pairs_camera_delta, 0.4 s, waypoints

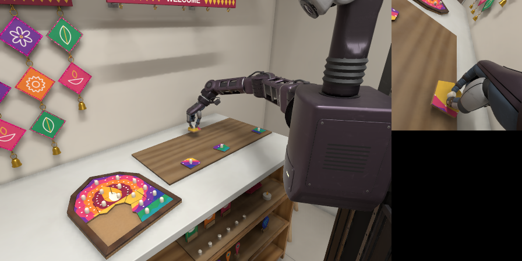R -9 -23 1123, -1 92 39, -95 11 -29, 3, tips 12 28 104, 13 50 105, 5 37 60, -8 34 53, -18 33 48. Base. Camera 1255, -3 -91 -40

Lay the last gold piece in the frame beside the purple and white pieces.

position x=-57 y=+56 z=-125 rotation rx=+0.2 ry=+18.0 rz=+8.1 grip=-2 thumb thumb_x=+0 thumb_y=+2 thumb_z=+0 index index_x=+0 index_y=-2 index_z=+0 middle middle_x=+0 middle_y=+0 middle_z=+0 ring ring_x=+0 ring_y=+0 ring_z=+0 little little_x=+0 little_y=+0 little_z=+0 | base forward=+0 left=+0 turn_left=+0.0
